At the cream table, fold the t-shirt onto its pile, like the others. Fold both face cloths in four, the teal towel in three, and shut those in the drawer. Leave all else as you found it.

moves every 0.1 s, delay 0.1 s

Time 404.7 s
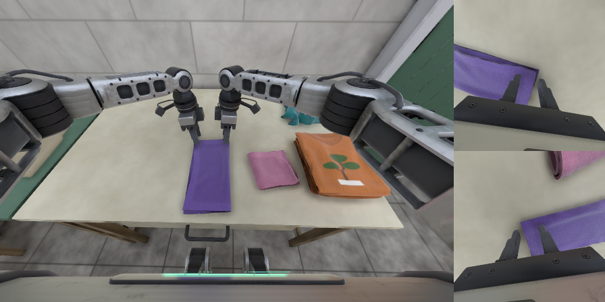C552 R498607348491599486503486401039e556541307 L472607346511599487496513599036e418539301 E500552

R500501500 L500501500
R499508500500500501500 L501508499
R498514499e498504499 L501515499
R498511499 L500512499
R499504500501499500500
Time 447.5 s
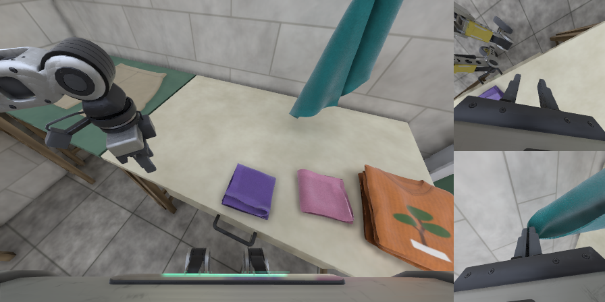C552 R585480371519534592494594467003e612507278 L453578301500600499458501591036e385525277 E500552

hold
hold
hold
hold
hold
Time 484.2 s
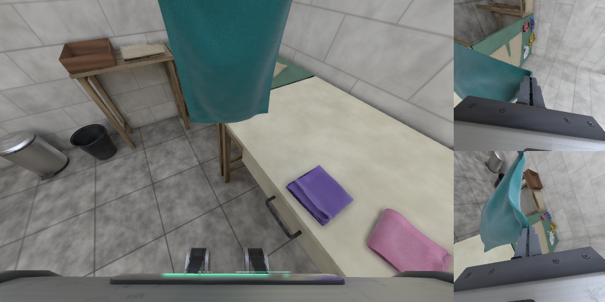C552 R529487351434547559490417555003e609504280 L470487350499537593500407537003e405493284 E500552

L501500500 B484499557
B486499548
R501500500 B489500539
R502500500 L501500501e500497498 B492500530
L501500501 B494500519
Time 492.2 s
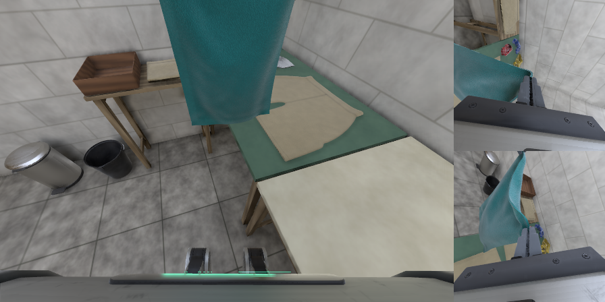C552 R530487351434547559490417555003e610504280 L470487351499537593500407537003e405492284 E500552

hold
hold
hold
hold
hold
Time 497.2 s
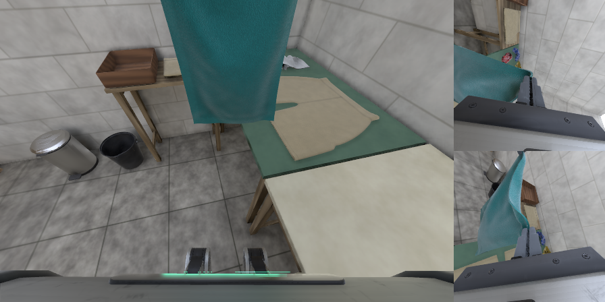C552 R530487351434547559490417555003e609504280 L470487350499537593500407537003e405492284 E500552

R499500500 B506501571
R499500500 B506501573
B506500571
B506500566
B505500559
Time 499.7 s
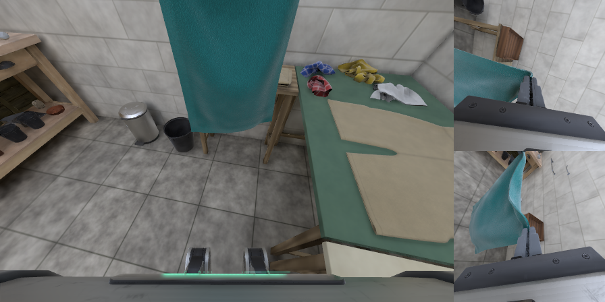C552 R530487351434547559490417555003e610504280 L470487351499537593500407537003e405492284 E500552

B499500488
B498500477
L501500500 B497500468
R502500500 L502500500 B496500459
B495500451
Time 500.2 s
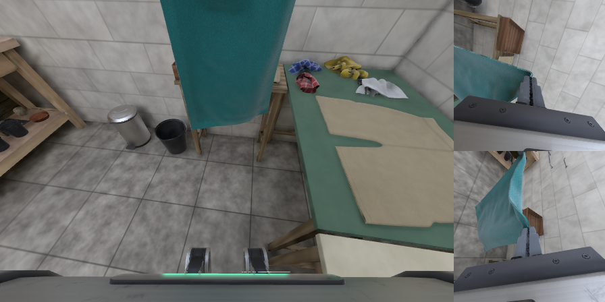C552 R530487351434547559490417555003e610504280 L471487351499537593500407537003e405492284 E500552

B495500443
B494501437
B493501431
R500499499 B493500426
R501499499 B493500423
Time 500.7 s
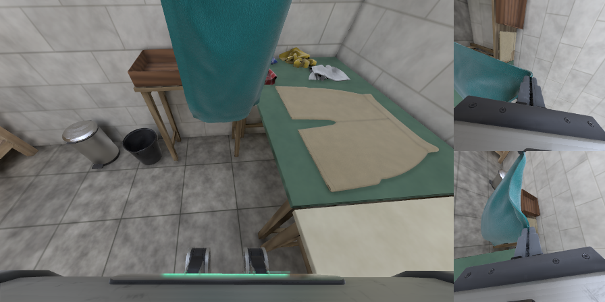C552 R530487351434547559490417555003e610504280 L471487351499537593500407537003e405492284 E500552

L502500500 B493501421
B492501419
R499500499500501500500 B492501419
B492500420
B493500422
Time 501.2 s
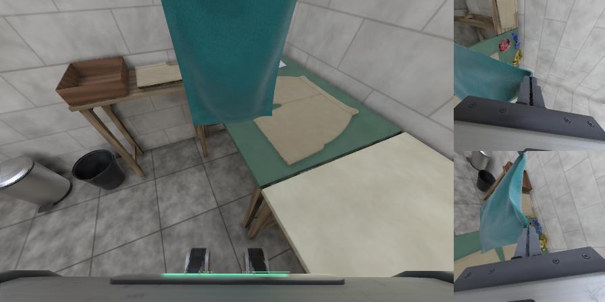C552 R530487351435547560490417555003e610504279 L471487351499537593500407537003e406492284 E500552

L499500500500501500500 B493500426
B493501431
B494501436
B495500442
L500500500500500501500 B496500450
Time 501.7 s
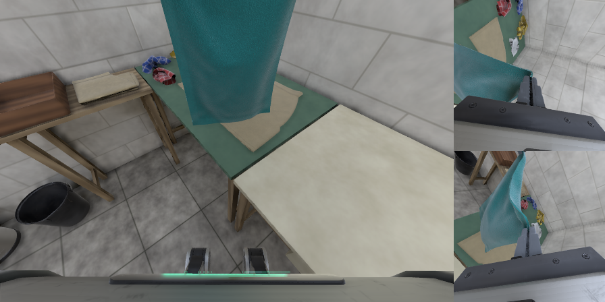C552 R530487351435547560490417555003e610504279 L471487351500537593500407537003e405492284 E500552

B496500459
B497500467
R498500500 L498500500 B498500476
R499500501 B499500486
R498500501 L498500500 B499500494
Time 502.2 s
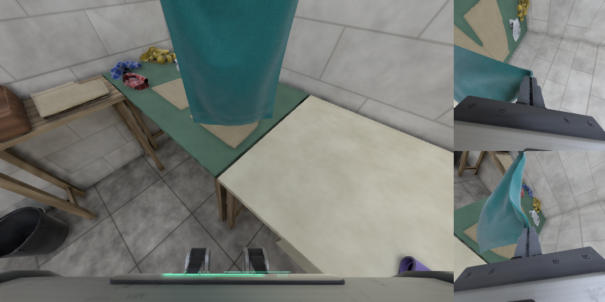C552 R530487351435547559490417555003e610504280 L471487351499537593501407537003e405492284 E500552

B500500492
B501500482
R502500500 L502500500 B502500469
B502500457
L501500500 B502500447
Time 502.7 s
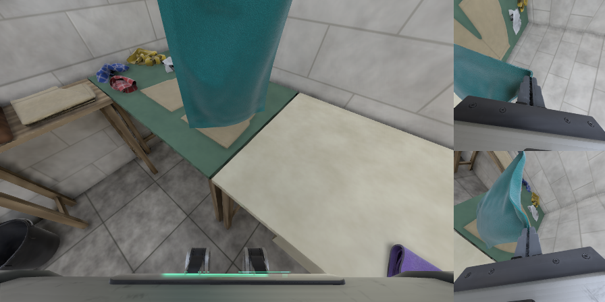C552 R530487351435547560490417555003e610504280 L471487350500537593501407537003e405492284 E500552

L501500500 B502500439
R501500500 B503500432
B504500427
R501500500 B504500424
B504500422
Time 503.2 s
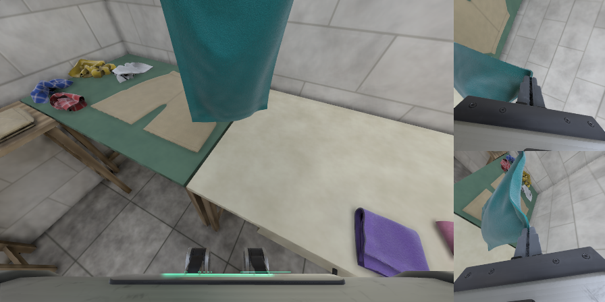C552 R530488351435547560490417555003e610504279 L471487351500537593501407537003e405492284 E500552

B503499422
L501500500 B503499425
B503500429
B503500435
L498500500 B503500443
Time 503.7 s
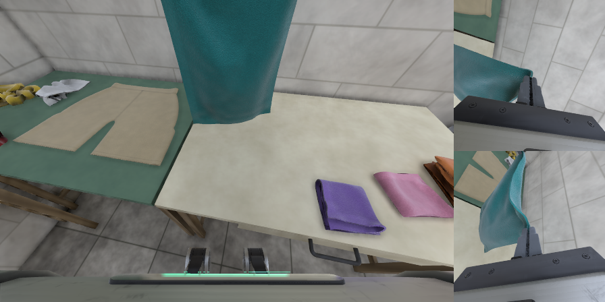C552 R530487351435547559490417555003e610504279 L471488351499537593501407537003e405492284 E500552

B502500453
B502500463
L499499499 B501500475
R499500500 B501500487
R498500500 L498500499
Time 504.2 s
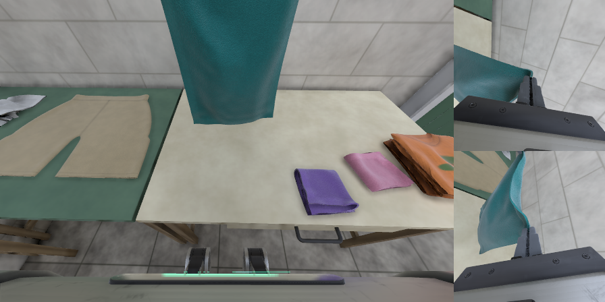C552 R530488351435547559490417555003e610504280 L471487351499537593501407537003e405492284 E500552

hold
hold
hold
hold
hold
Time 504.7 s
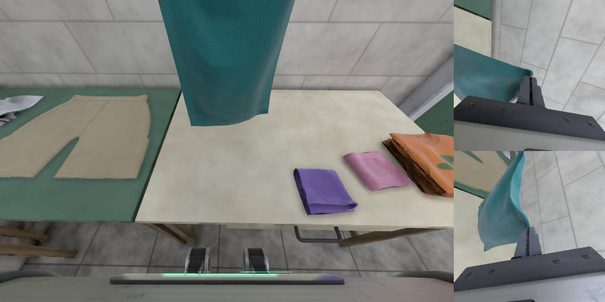C552 R530488351435547559490417555003e610504280 L470487350500537593501407537003e405492284 E500552

hold
hold
R500500500
hold
hold
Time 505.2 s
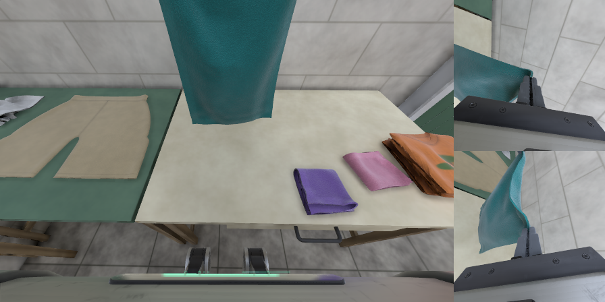C552 R530487351435547560490417555003e610504280 L470487350500537593501407537003e405492284 E500552

hold
hold
hold
hold
hold
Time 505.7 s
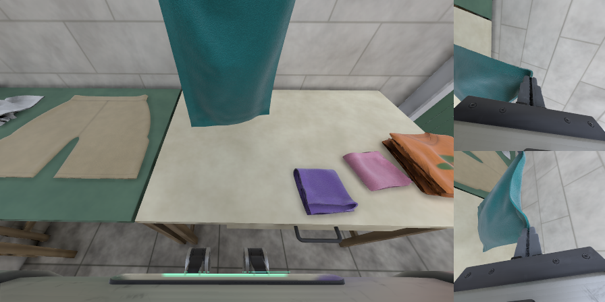C552 R530488351435547560490417555003e610504280 L471487350500537593501407537003e405492284 E500552

hold
hold
hold
hold
hold
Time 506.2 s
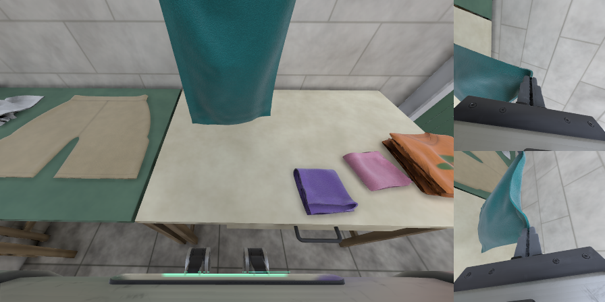C552 R530488351435547559490417555003e610504280 L471487350500537593501407537003e405492284 E500552

hold
hold
hold
hold
hold
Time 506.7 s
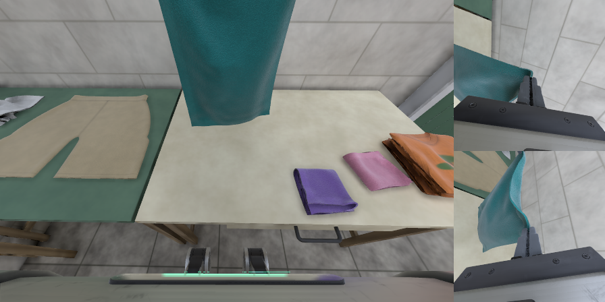C552 R530488351435547559490417555003e610504280 L471487350500537593501407537003e405492284 E500552

hold
hold
hold
hold
hold
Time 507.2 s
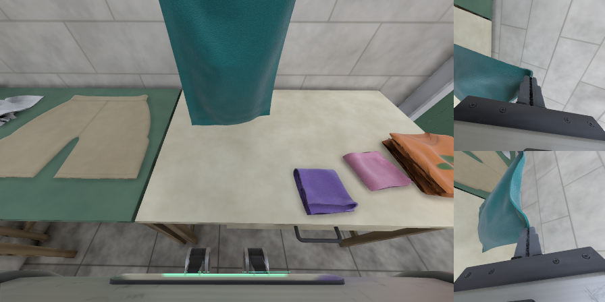C552 R530488351435547559490417555003e610504280 L470487350500537593501407537003e405492284 E500552

hold
hold
hold
R500500501 L500500501
R501503505 L499503506499500500500
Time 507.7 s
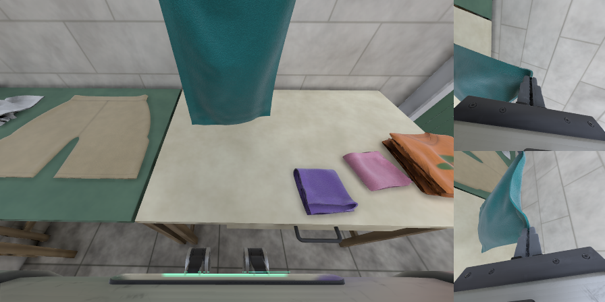C552 R530487351435547560490417555003e610504280 L470487351500537593500407537003e405492284 E500552

R503507512499499499500 L498508512497500500500
R505511519498499498500 L497513520495500500500
R506514524498499498500 L496516526494500500500
R506515527498499498500 L496517528494501500500
R506515526498499498500 L496516527495501500500
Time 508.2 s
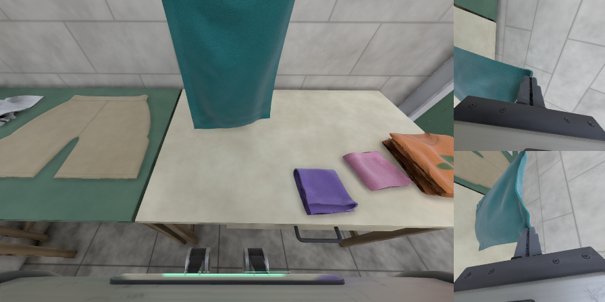C552 R532493361435551557486419557003e606506284 L469494362500545589500411545003e406496288 E500552

R505512521498499498500 L496513522496500500500
R504508515 L497509515496500500500
R503504507 L498505507
hold
hold
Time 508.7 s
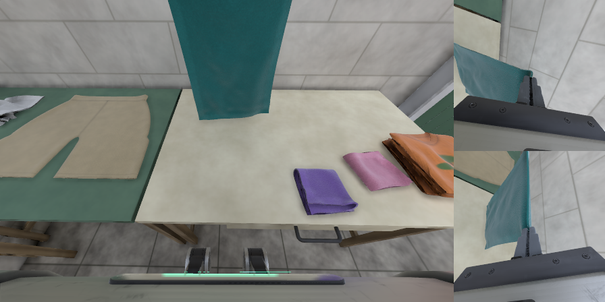C552 R534498368435553555484420558003e603508288 L468499369501550587500413550003e408498290 E500552

R501499500 L499499500
hold
hold
hold
hold
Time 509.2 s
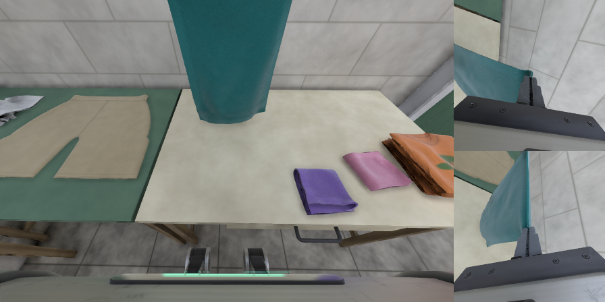C552 R534497368435553555484420558003e603508288 L468498369501550587500413550003e408498290 E500552

R501500500
hold
hold
hold
hold
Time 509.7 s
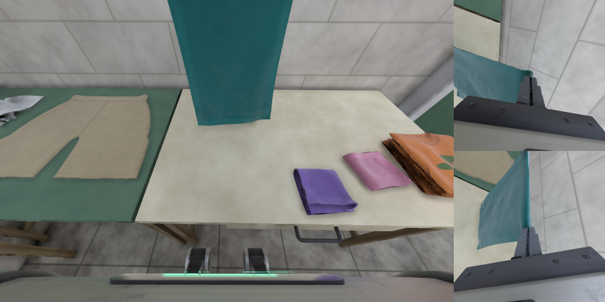C552 R534498368435553555484420558003e603508288 L468498369501550587500413550003e408498290 E500552

hold
hold
hold
hold
hold
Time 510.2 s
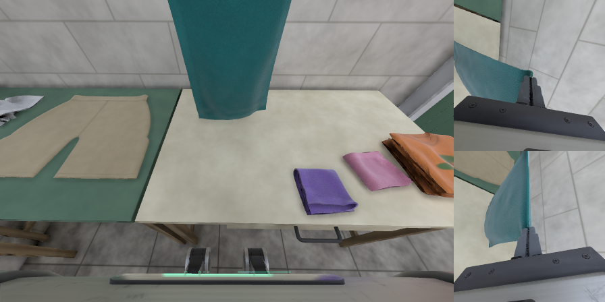C552 R534498368435553555484420558003e603508288 L468498369501550587500413550003e408498290 E500552

hold
hold
hold
hold
hold
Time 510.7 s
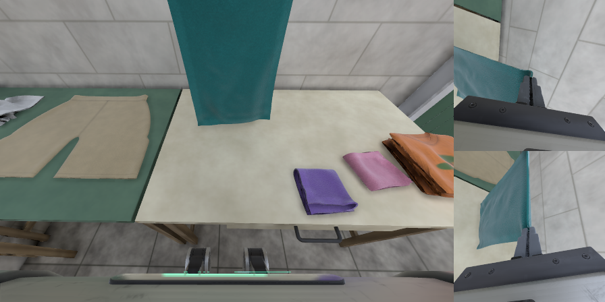C552 R534498368435553555484420558003e603508288 L468498369501550587500413550003e408498290 E500552

hold
hold
hold
hold
hold
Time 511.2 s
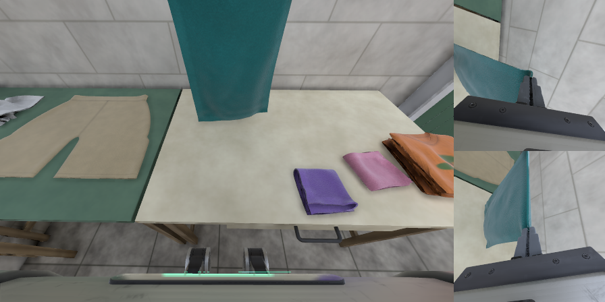C552 R534498368435553555484420558003e603508288 L468498369501550587500413550003e408498290 E500552

hold
hold
hold
hold
hold
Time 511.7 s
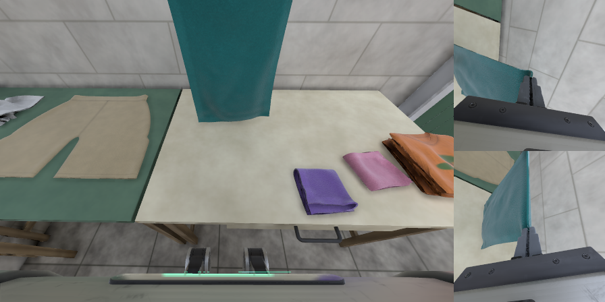C552 R534498368435553555484420558003e603508288 L468498369501550587500413550003e408498290 E500552

hold
hold
hold
hold
hold
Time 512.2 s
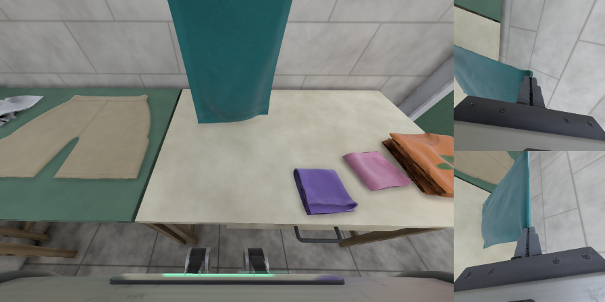C552 R534498368435553555484420558003e603508288 L468498369501550587500413550003e408498290 E500552

hold
hold
hold
hold
hold
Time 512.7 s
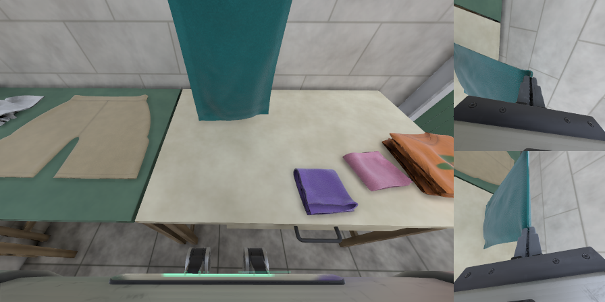C552 R534498368435553555484420558003e603508288 L468498369501550587500413550003e408498290 E500552

hold
hold
hold
hold
hold
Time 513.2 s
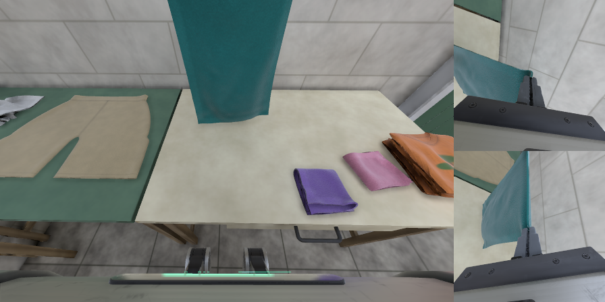C552 R534498368435553555484420558003e603508288 L468498369501550587500413550003e408498290 E500552

hold
hold
hold
hold
hold
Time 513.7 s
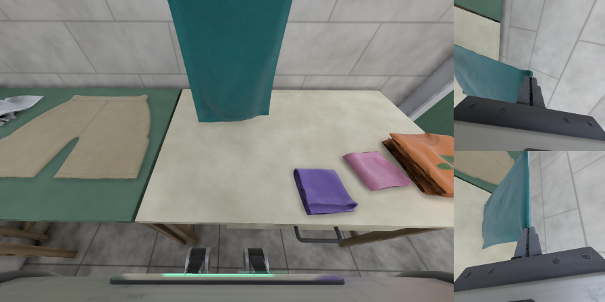C552 R534498368435553555484420558003e603508288 L468498369501550587500413550003e408498290 E500552

hold
hold
hold
hold
hold
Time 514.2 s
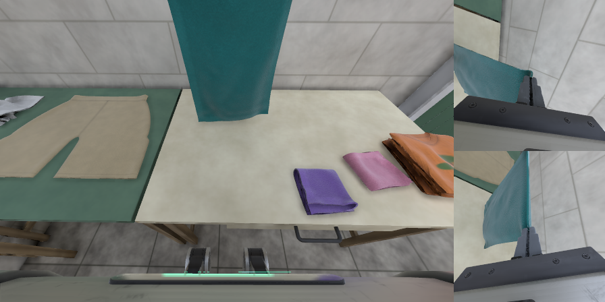C552 R534498368435553555484420558003e603508288 L468498369501550587500413550003e408498290 E500552

hold
hold
hold
hold
hold
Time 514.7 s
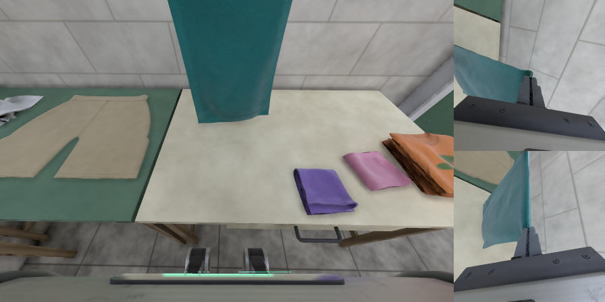C552 R534498368435553555484420558003e603508288 L468498369501550587500413550003e408498290 E500552

R499506498499499499500 L499503499499499500500
R498515496498498499500 L498508498497499500500
R497523493497498499500 L498514495495499501500
R496528489496497499500e508508496 L499518492493500501500
R497529486495496498500e509508494 L499520489492500500500
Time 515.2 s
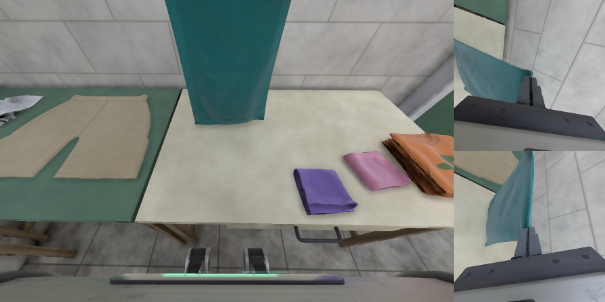C552 R532506365434556551481423560003e606511287 L467504367500556583500417556003e407500290 E500552

R498528485496496498500e509509494 L499521486492500500500
R500527482496496497500 L500523481492500500500e494502497
R500525480496495497500 L500524477492499500500e493502496
R500524478496495497500 L500524474491499500500e493504497
R500523477496495497500 L500525474491500500500e493505497
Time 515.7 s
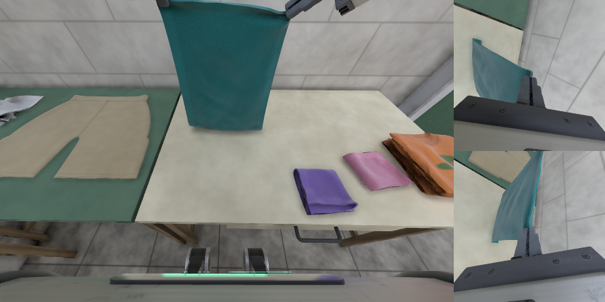C552 R532521356433562541473428564003e611516282 L467516356500567574500426567003e404502289 E500552

R500522476496495497500 L500523474492500500500
R500521475497495497500 L500522474492500500500
R500520475497495497500 L500521474492500500500
R500520475497495497500 L500521474492500500500
R499520474497495497500 L500521474492500501500
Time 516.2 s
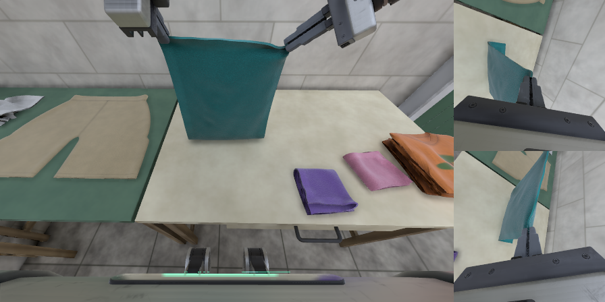C552 R532532342433567532463433565003e616520277 L467528342500577564500436577003e400504287 E500552

R500521474497495497500 L500521475492500500500
R500522476497494497500 L500522475492500500500
R500522477497494497500 L500524476491500500500
R500523477498495496500 L500524476490500500500e496505499
R500524477498495496500 L499524476490500500500e496504498
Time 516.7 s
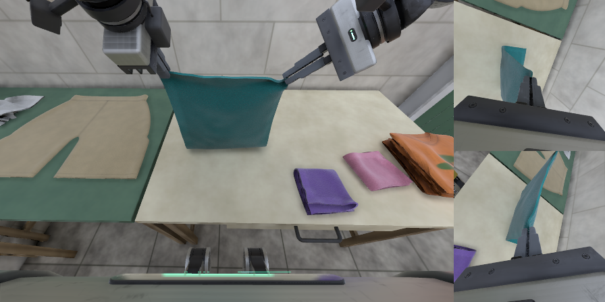C552 R532544329435572522453438564003e620524271 L467540329500586552500448586003e398508287 E500552

R499524477497494496500 L499524476491500500500
R500523477497494496500 L500524477491500500500
R500523477498495496500 L500523477491500501500
R500522477498495496500 L500523476490500501500
R500522476498495496500e505502491 L500523475490500500500
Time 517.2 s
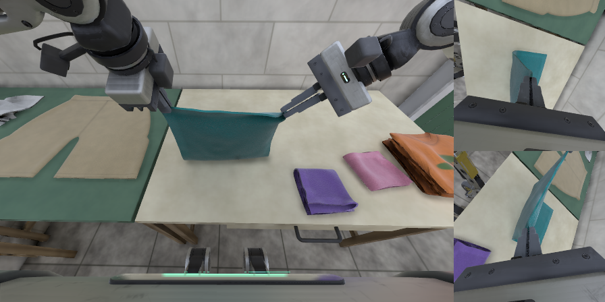C552 R532556317438578513443445561003e623527267 L467553316499593537500463593003e397511287 E500552

R500522476498495496500e505501491 L499523475490500500500
R500521476499495497500e504502491 L500522475491500500500
R500522476498496497500 L500523475491500500500
R500522476498496496500 L500523475490500500500
R500522477498495496500 L500523476490500500500
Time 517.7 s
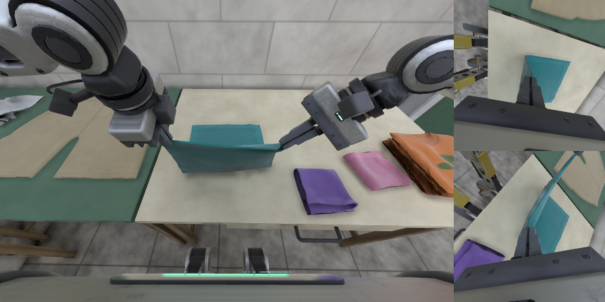C552 R532568303442582506435450557003e625528262 L467565302500598520500480598003e395517287 E500552

R500522477498495497500 L500523477491500500500
R500522477498496498500 L500522477491500500500
R500518482499497498500 L500518481492500500500
R501513487499497498500 L499513487495500500500
R501507493 L499507493497500500500e498500499
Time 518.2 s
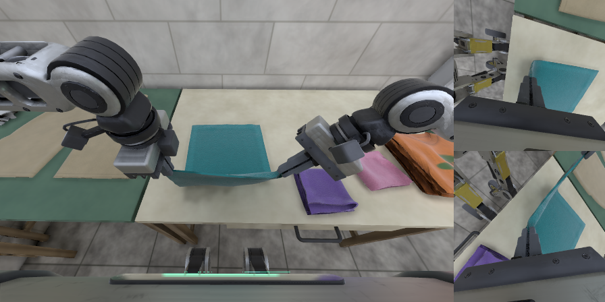C552 R532578293445584500429454554003e626531260 L467576292500600506500494600003e395522288 E500552

L500503497
R500500500
hold
hold
hold
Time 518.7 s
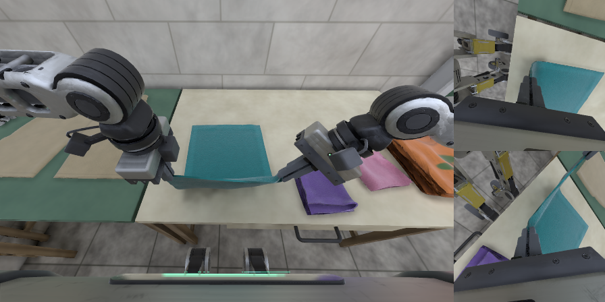C552 R532579292446584499429454553003e626531260 L467577291500600505500495600003e395522288 E500552

hold
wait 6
R501504505499503500500 L500503506
R501508512497506500500 L500506512499500500500
R501511519495508500500 L500510519498500500500
R501514523494510500500 L500513524497500501500
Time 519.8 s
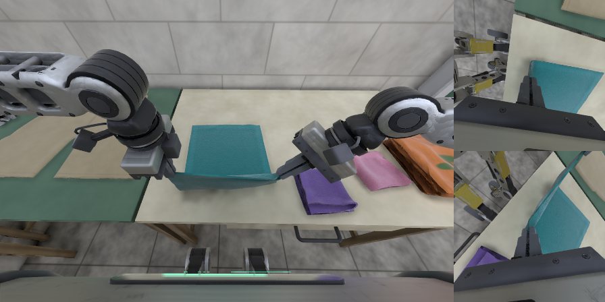C552 R532582297446584500433457560003e625532262 L467579296500600504500496600003e395524288 E500552

R501515525493512500500 L500515527
R501515525493512500500 L500516527498501500500
R500516523493512500500 L499517525498500499500
R500516522493512500500 L500518525498500500500
R501517522492512500500 L500518524497500500500
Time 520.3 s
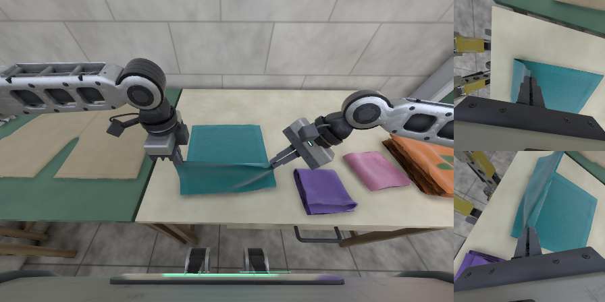C552 R532591310445584501448466579003e621535269 L467588310500600499500501600003e398529291 E500552

R501518522492513500500 L500519523497500500500
R500518521492513500500e492503513 L500520523497500500500
R500518521493512500500 L500520523497500500500
R501517521493512500500 L500520523497500500500
R501518520493511500500 L500521522497500500500
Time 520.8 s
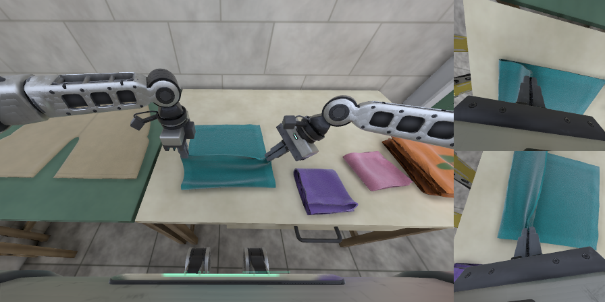C552 R532600321445584500468479592003e617538276 L467599322500600493500507600003e403534294 E500552

R501519520493511500500 L501522521496500500500e514507508
R500519519493511500500 L500521519496500500500
R500516515494509500500 L500518515497500500500
R500511510496507500500 L500514510498500500500
R501506505 L500507505
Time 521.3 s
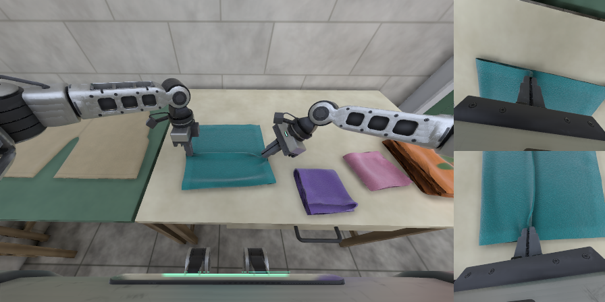C552 R532609330445584500485490598003e612543281 L467609331500599486501514599003e410539298 E500552

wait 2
R500500500
hold
R500501499499502500500 L500501500
R501502496497504500500 L500503501500500501500
R501503493496505499500 L500504501
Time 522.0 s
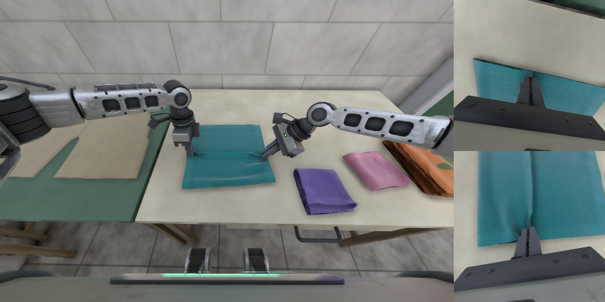C552 R533610330445584501487491599003e612543281 L467610332500599486500514599003e411539298 E500552

R501503493496505499500 L500504501
R501503495 L500504500
R501502497499502500500
R501502499499501500500
hold
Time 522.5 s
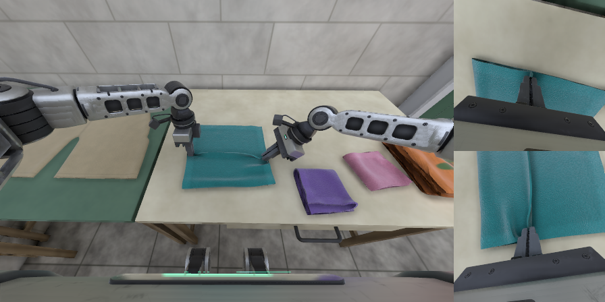C552 R533610328445584501494495600003e613543280 L468610332500599486500514599003e411540298 E500552

hold
R500496497501498499500 L500498497
R498490493502495499500 L500491494501500500500
R497483488504492499500 L500483488502500500500
R497477485505490500500 L500476484503500500500
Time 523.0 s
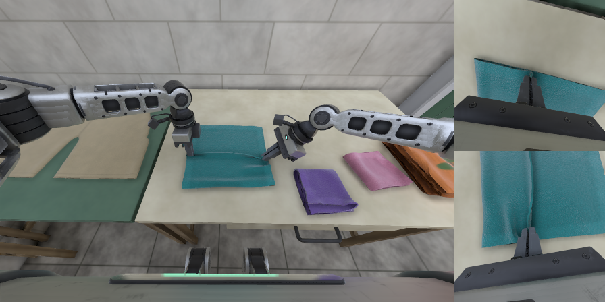C552 R532608326446584500489493599003e614541279 L467608330500599487500513599003e408538297 E500552

R498476482506490500500 L501474482503500500500
R498477480506490500500 L501475481502500500500
R499479478506489500500 L500476479502500500500
R500480477506489500500 L500477478502500500500
R500481475507489500500 L500478478502500500500e490486494
